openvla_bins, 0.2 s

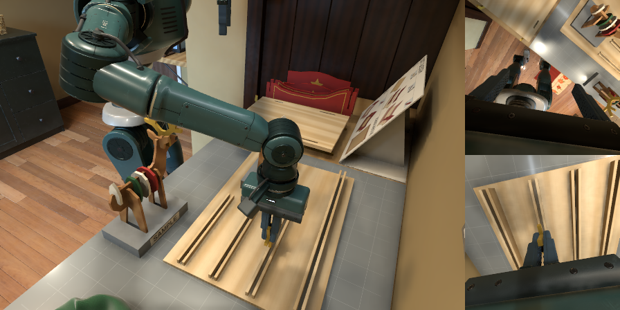R 73 153 586, -2 83 56, -91 -25 33, 6. L -21 -361 840, -2 83 56, -8 55 -83, 110. Base. Camera 543, 2 -83 -56

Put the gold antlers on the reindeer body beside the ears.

130 106 121 128 107 113 0 128 128 128 128 128 128 255 128 128 128
